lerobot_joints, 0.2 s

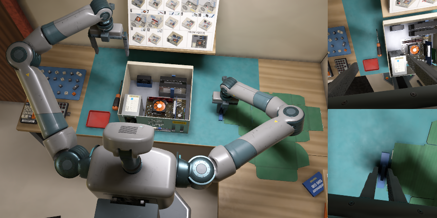R joints 92 59 -115 108 -96 67 -130, 545 -372 876, 0 0 -100, 0 -100 0, 23. L joints 122 33 -99 92 117 -98 58, 598 180 1269, 0 0 -100, 0 -100 0, 128. Torso joints 760. Base. Camera -242 -151 2401, 45 5 -89, 10 -100 -1
{"right_j1.pos": 91.8, "right_j2.pos": 58.6, "right_j3.pos": -114.9, "right_j4.pos": 107.9, "right_j5.pos": -96.5, "right_j6.pos": 67.3, "right_j7.pos": -129.6, "right_grip.pos": 18, "left_j1.pos": 121.7, "left_j2.pos": 33.2, "left_j3.pos": -99.0, "left_j4.pos": 91.5, "left_j5.pos": 116.5, "left_j6.pos": -97.9, "left_j7.pos": 58.1, "left_grip.pos": 100, "t1.pos": 760.4, "forward.pos": 0.0, "left.pos": 0.0, "turn_left.pos": 0.0}

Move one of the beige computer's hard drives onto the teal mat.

{"right_j1.pos": 93.1, "right_j2.pos": 59.1, "right_j3.pos": -114.5, "right_j4.pos": 108.6, "right_j5.pos": -95.5, "right_j6.pos": 68.7, "right_j7.pos": -129.9, "right_grip.pos": 18, "left_j1.pos": 121.7, "left_j2.pos": 33.2, "left_j3.pos": -99.0, "left_j4.pos": 91.5, "left_j5.pos": 116.5, "left_j6.pos": -97.9, "left_j7.pos": 58.1, "left_grip.pos": 100, "t1.pos": 760.5, "forward.pos": 0.1, "left.pos": 0.0, "turn_left.pos": 0.0}
